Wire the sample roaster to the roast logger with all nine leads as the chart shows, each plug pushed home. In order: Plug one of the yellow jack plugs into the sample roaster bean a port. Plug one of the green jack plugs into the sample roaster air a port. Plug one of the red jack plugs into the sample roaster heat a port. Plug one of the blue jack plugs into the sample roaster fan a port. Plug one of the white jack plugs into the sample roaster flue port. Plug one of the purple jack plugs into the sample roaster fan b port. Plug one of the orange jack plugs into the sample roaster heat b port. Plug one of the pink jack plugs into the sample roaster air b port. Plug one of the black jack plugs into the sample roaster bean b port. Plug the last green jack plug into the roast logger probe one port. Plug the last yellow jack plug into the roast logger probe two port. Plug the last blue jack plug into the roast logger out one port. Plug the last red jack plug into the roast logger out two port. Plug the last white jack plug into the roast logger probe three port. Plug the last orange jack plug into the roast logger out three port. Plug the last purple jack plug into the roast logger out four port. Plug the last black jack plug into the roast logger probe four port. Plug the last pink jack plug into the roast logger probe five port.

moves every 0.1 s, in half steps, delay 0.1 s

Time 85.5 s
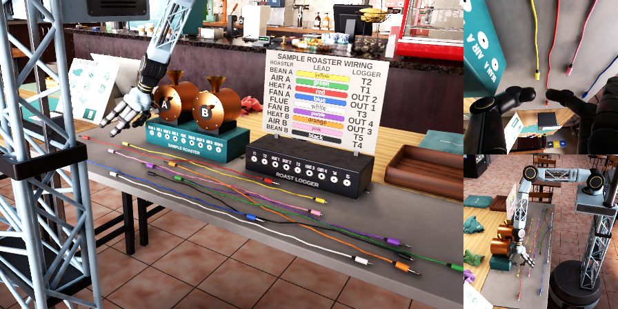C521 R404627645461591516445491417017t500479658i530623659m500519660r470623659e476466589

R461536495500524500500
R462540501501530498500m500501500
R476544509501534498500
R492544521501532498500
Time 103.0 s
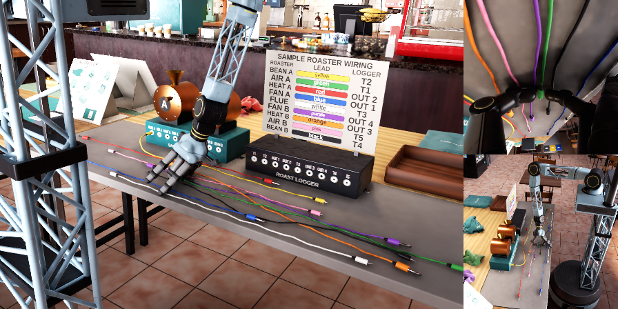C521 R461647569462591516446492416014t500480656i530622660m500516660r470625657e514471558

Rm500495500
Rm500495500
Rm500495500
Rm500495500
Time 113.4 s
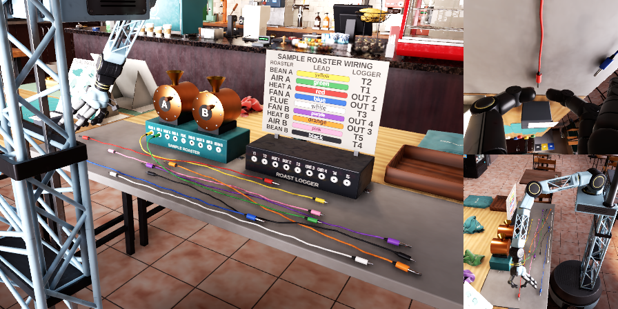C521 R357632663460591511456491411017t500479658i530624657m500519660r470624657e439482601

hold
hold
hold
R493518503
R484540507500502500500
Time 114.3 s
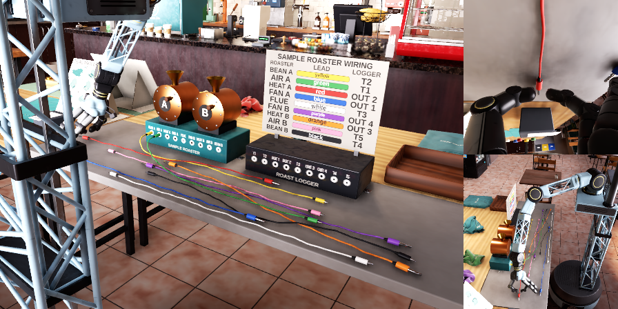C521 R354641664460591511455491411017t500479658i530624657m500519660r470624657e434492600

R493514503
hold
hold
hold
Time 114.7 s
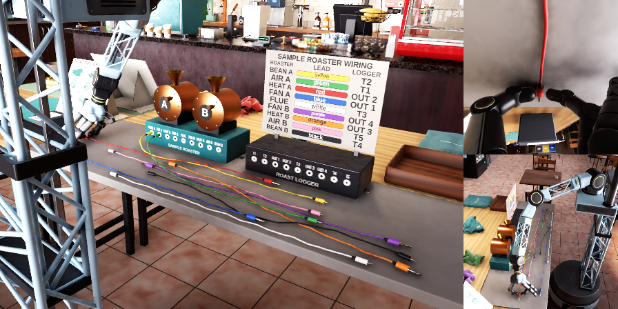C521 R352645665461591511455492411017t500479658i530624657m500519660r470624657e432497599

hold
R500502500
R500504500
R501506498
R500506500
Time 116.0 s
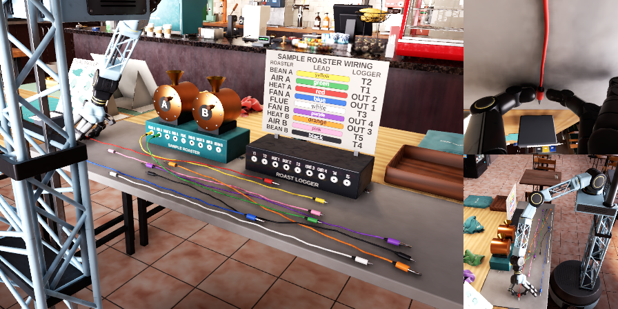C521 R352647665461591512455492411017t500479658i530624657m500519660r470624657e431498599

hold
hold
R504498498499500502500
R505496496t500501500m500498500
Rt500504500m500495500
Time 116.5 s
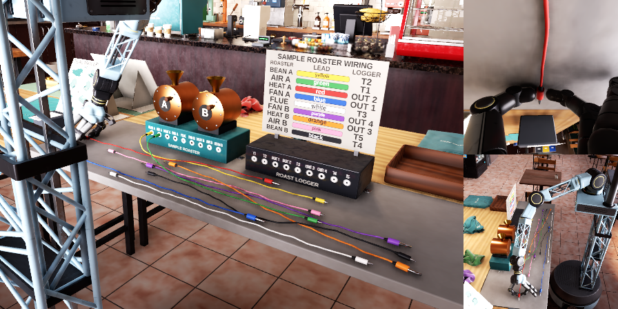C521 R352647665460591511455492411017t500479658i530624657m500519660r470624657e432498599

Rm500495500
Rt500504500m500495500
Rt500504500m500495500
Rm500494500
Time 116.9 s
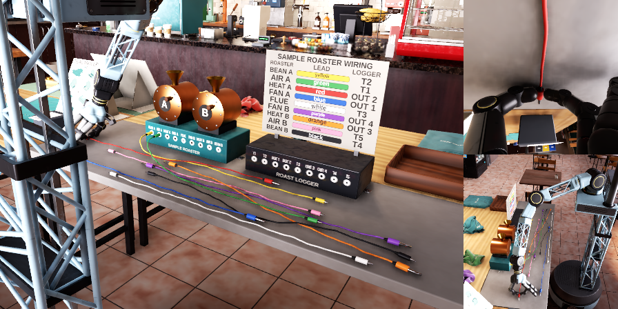C521 R353647665460591511455491411009t500482658i530624657m500515660r470624657e433498599

Rt500501499m500496498r500499501
Rt500502498i500495504m500494496r500496503
R500500500t500505497i500493506m500492495r500495504
Ri500493506m500491495r500494505
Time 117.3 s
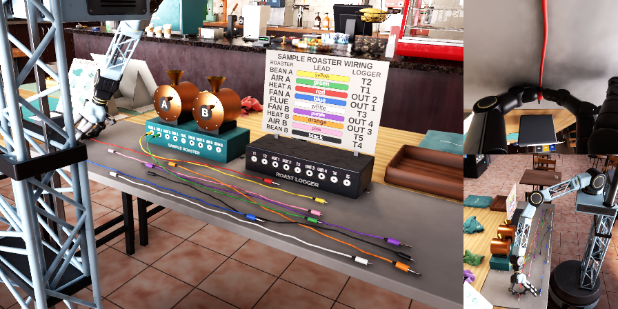C521 R353647665460591511455491411007t500483658i530622659m500513661r470622659e433498599

Rt500506497i500492506
Rt500507497i500492506m500490495r500494505
Rt500506497i500492506m500491495r500492506
Rt500507496i500492505m500489494r500492505
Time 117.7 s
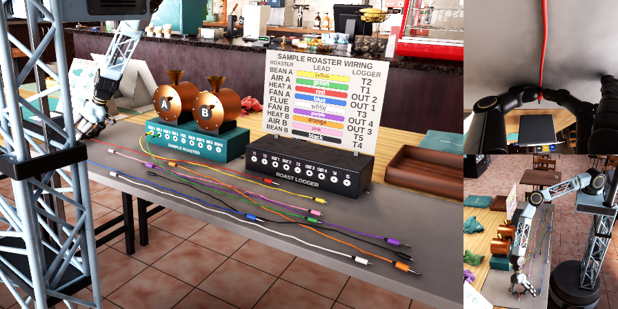C521 R352647665460591511455491411007t500483658i530615665m500513661r470617663e433498599

Rt500508495i500492505m500487493r500492505
Ri500492505r500492505
R500494500t500509495i500492505m500486492r500494504
R500480500m500485492r500495503
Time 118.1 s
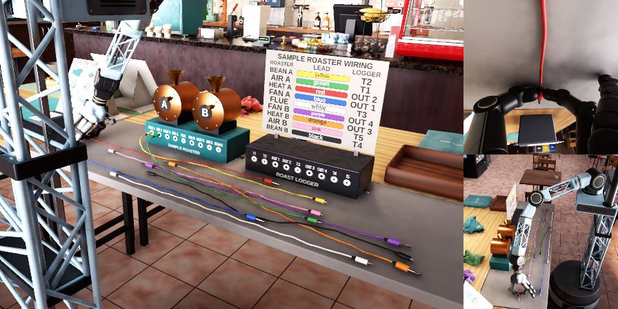C521 R352646664460591510455490411007t500483658i530612667m500513661r470606670e433498599

R502458501m500484491r500498501
R500436500t500510494i500496502
R517428491499508502500t500509494i500495502m500485491r500497502
R548442470493522503500t500508495i500494503m500488493r500495503
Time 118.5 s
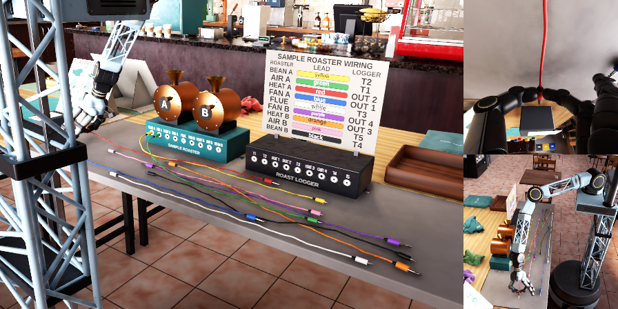C521 R353639665460591511455491411006t500483658i530604672m500513661r470603672e434490600

R578456456490536506500t500509494i500494503m500485491r500494503
R589462448488544509500t500511494i500495503m500483490r500495502
R586466449487550511500t500512493i500496502m500481488
R582472453487552511500t500513492m500480487r500498501
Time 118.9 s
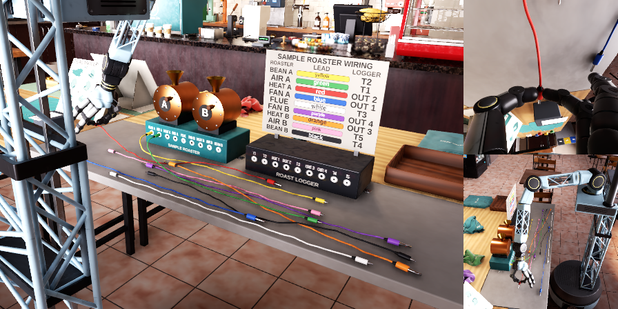C521 R367628656459590517434484427006t500483659i530597675m500513661r470596675e443472601

R575476456488552512500i500499500m500479487r500500501
R572480457490550513500t500514491i500501499m500478486r500501500
R572484457492550514500i500502499
R571486459492552514500t500515491m500477485
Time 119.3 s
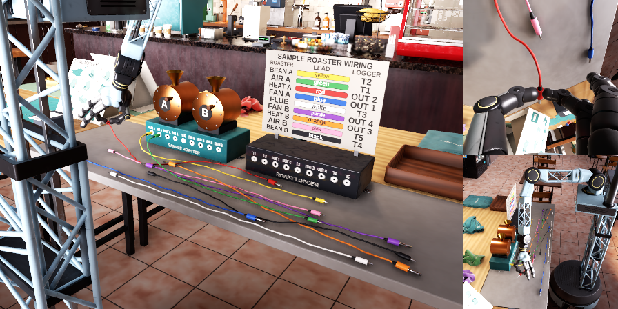C521 R383623647460588525414473457006t500483659i530596675m500513661r470596676e451460598

R569490459494552515500
R570496458496552514500t500515490i500499501m500476484r500499500e568498476
R571502456498552515500e575512472
R572508457498552515500e580522468
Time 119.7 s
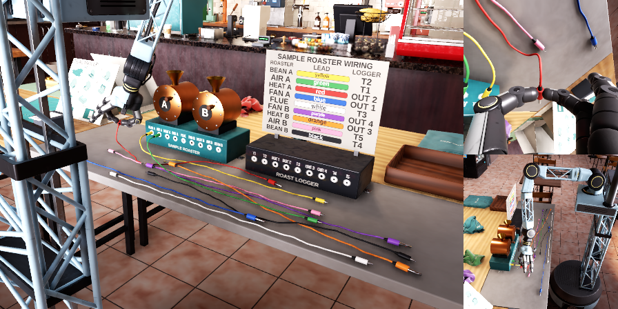C521 R397621639462585537408463492006t500483659i530597675m500513661r470596676e463456594

R573514455500550516500e585534462
R578520456502552515500i500498500r500499500e595546454
R585526455505552515500e600560446
R592534455505552515500e604574434
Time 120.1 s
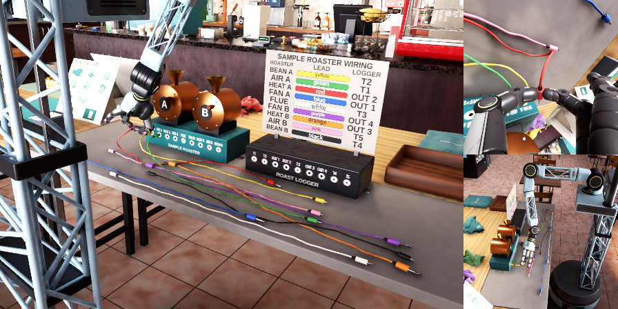C521 R412624631469581549415453525006t500483659i530595676m500513661r470595676e480462587

R588544469506544513500e590582435
R573550499505532508500e563574449
R549544520504520505500e532556470
R529530526e509534489
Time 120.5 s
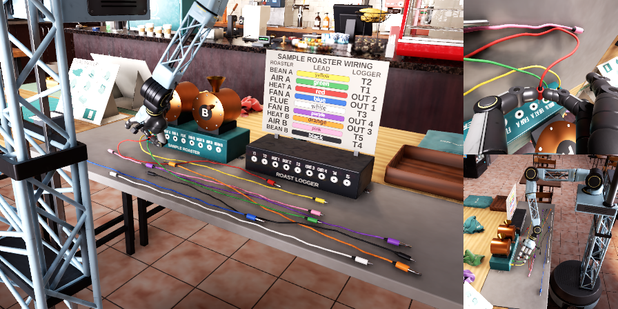C521 R428633627478578559429446545006t500483659i530594676m500513661r470594676e497476575

R517512519e502512497
Rt500514491i500500501m500478486r500500501e500500500
Rt500511493i500499501m500482489r500498501
R498500499t500508495i500497502m500488493r500497502
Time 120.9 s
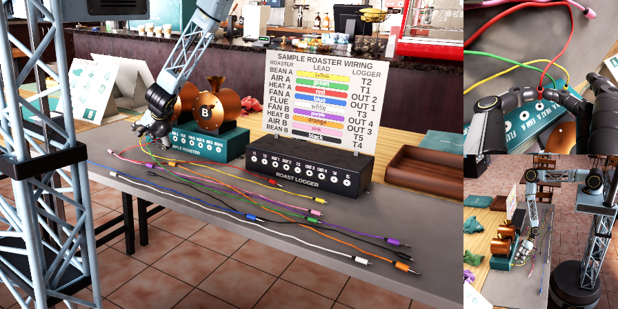C521 R431635630479577560431445546006t500483659i530595676m500513661r470595676e499480573

Ri500498501r500498501
Rr500501500
R500500500i500501499
hold
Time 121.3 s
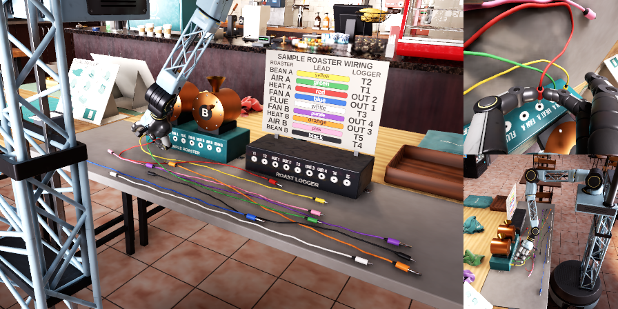C521 R431636630479577560430445546006t500483659i530593677m500513661r470593677e499480573

hold
R501500505501500498500
R506500510504502498500
R508500514504502498500
R509500512
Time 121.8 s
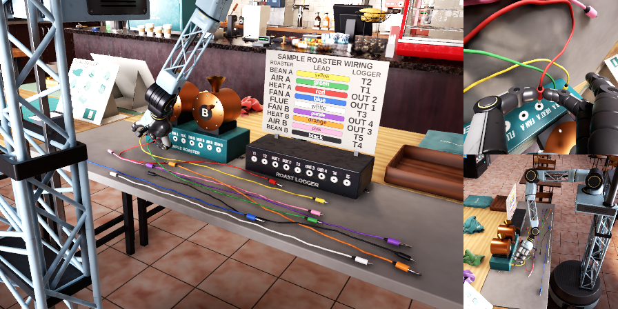C521 R431636631480577561430445546006t500483659i530593676m500513661r470594677e498481574

R508498514501500498500
R507498511
R507500511
R510500511
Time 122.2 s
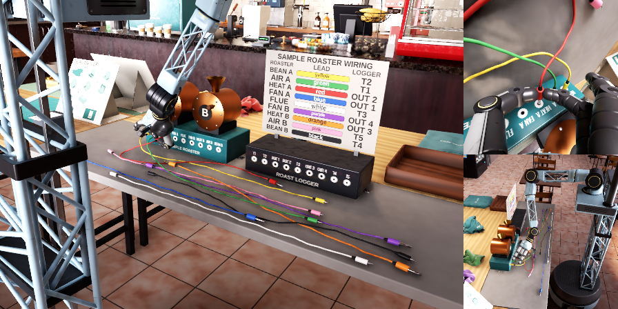C521 R433636634481576562430445546006t500483659i530593676m500513661r470594677e498480574

R507500509
hold
hold
hold
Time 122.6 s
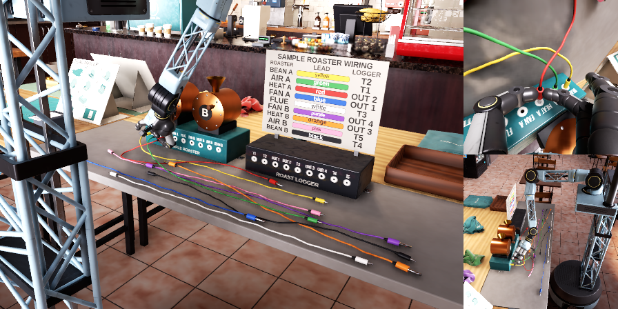C521 R434636636481576562430445546006t500483659i530593676m500513661r470594677e498480574

Rt500509494i500501500m500486492
R501498503
R503498507m500485491
R507500509
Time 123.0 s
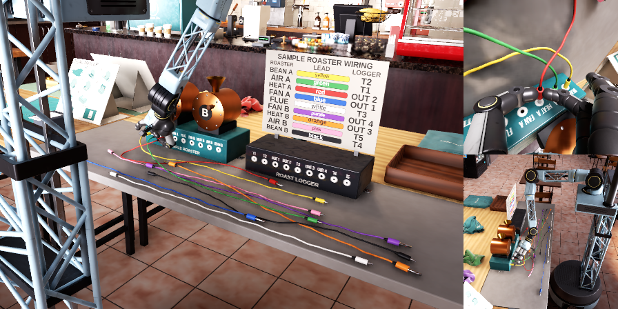C521 R434636636481576562430445546006t500483659i530594676m500513661r470594677e498480574

R507500511t500510493m500484490
R509500512e510504492
R510498515t500512492m500481488r500501499e510504492
R511500513t500514491m500478486e505502496
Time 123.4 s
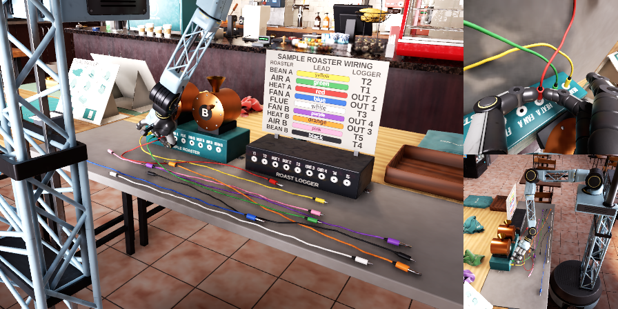C521 R435636637481576562430445546006t500483658i530595676m500513661r470594677e498480574

R507498509t500515490m500476484e500498500
Rt500517489m500473482e500498500
Rt500519487m500471479
hold
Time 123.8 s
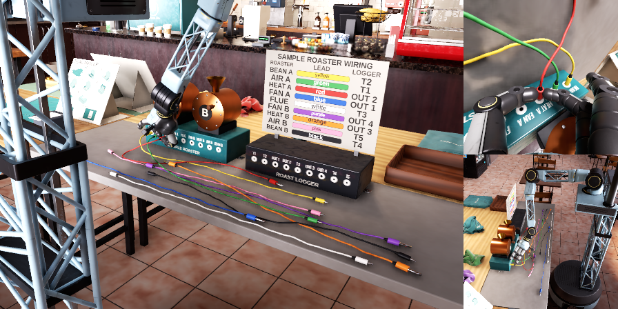C521 R436636638481576562430445546006t500483658i530595676m500513661r470595676e499480573

hold
R502500504t500510494m500484491
R502500501t500499500m500499500
R500500500m500501500
Rt500499500
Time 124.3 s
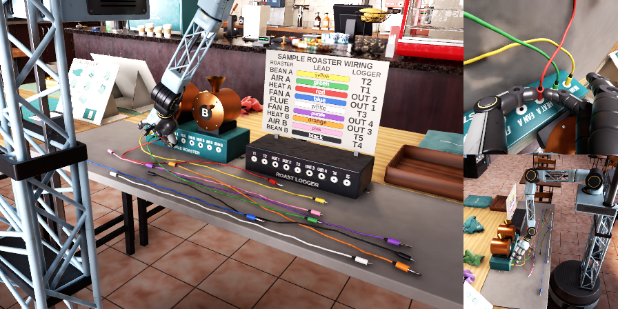C521 R436636638481576562430445546007t500483658i530595676m500513661r470595676e499480573

Rt500498500m500502500
R498500499m500502500
R493502496504500500500t500495500i500502499m500505500r500502499
R490506494507502500500t500497500i500515492r500515492
R489508491509502501500i500520489m500503499r500517491
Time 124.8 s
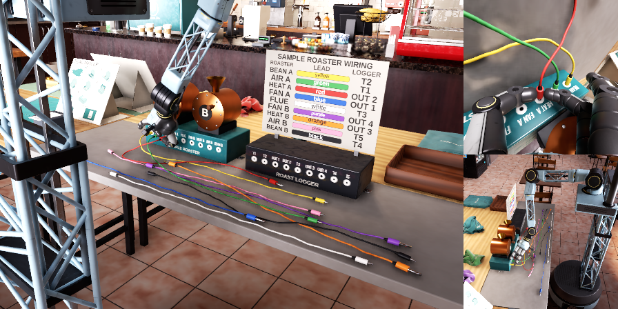C521 R436636638481576563430445545012t500481658i530595676m500516661r470595676e499481573

R488508493509502501500i500522486r500516490
R492506493506500501500i500516489r500515489
Ri500510492r500513490
R500498500i500506495r500509493
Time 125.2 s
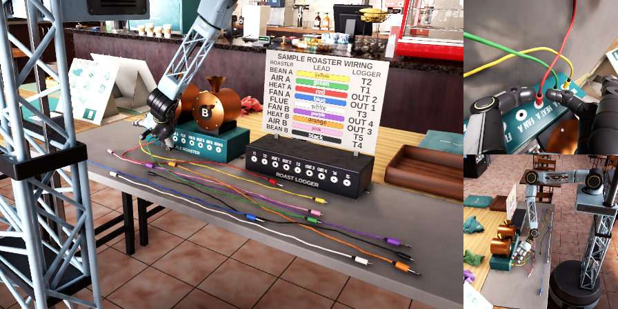C521 R433637637482572567431443543016t500479658i530616664m500518660r470612666e500486571

Rt500502500i500504497m500498500r500505496
Rt500506500m500495500
Rm500495500
Rm500495500
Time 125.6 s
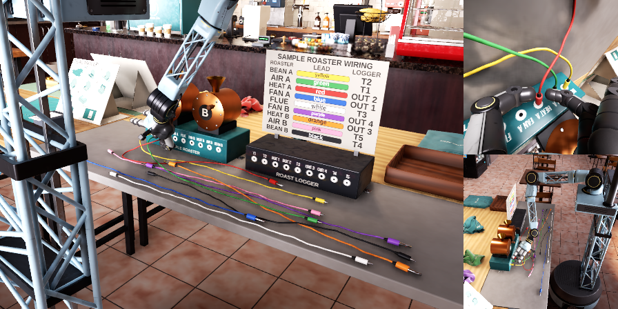C521 R433637637481572567430442543013t500480658i530624657m500517660r470624658e500487571

Rt500499500m500495500
Rm500495500
Rm500495500
Rt500504498i500501499m500496497r500499501
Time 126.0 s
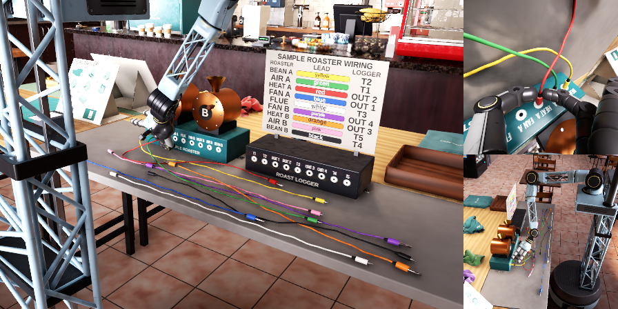C521 R433637637481572567431442543006t500482658i530623659m500511661r470624657e500487571

Rt500509495i500498502m500490493r500494505
Rt500510494i500493506m500489492r500493506
R502500501t500510495i500491507m500487492r500492506
R503500507i500490507r500492506
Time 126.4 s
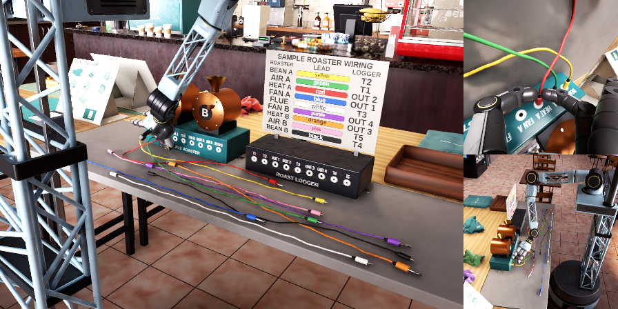C521 R433637637481572567431442543003t500484657i530620661m500510660r470620661e500487571

R509500512i500493505m500486491r500492506
R512498519t500511494i500492505m500483489r500492505
R516498524t500513493i500492505m500481488r500492505
R519498527t500514492m500478486r500492505
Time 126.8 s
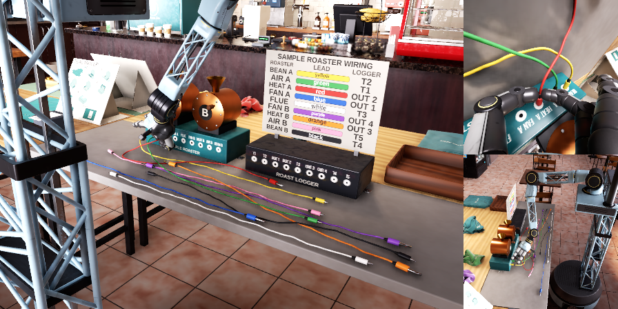C521 R433638637481572567431442543002t500485657i530610669m500510659r470611668e500487571

R518498525t500516491i500494503m500476484r500492505
R512496519t500517489m500474481r500492505
R511496516t500517490i500496502r500494503
Ri500495502
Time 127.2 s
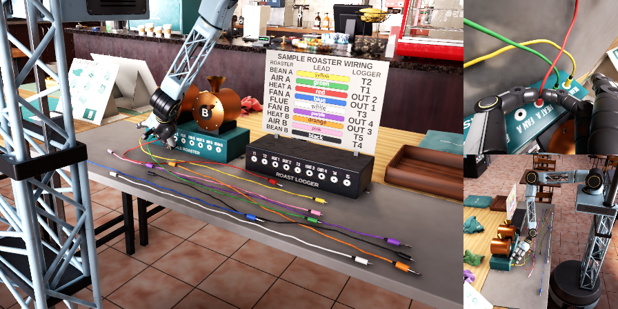C521 R435638640481572566431442543001t500485657i530601674m500509659r470601674e500486571

hold
Ri500496502r500497501
hold
hold
R507496509t500515491i500502499m500476484r500502499
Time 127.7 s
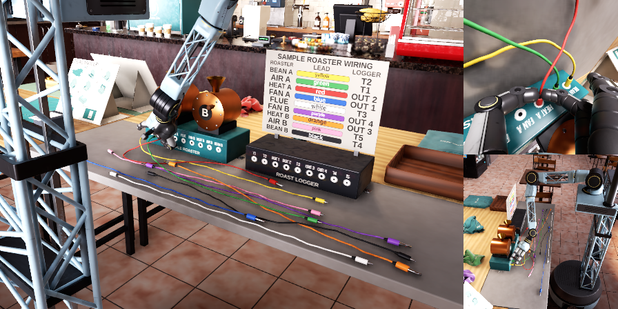C521 R435638640481572567431442543001t500485657i530596676m500510659r470595676e500486571

R503496502t500507496i500513492m500489492r500514493
R502496501t500497500i500523486m500504499r500524486
R503496499t500494501i500518489m500509501r500522486
Rt500493501i500515489m500510501r500517487
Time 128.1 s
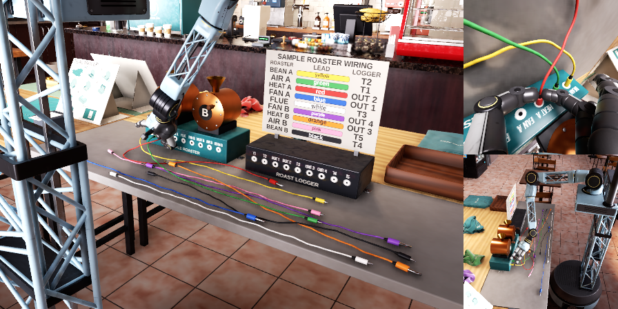C521 R435637640481572567431442543004t500484657i530612667m500511659r470613667e500486571

R501498498t500494501i500510492r500507494
R501492491t500497500m500503500r500505496
R499482478t500499500
R500468461m500499500
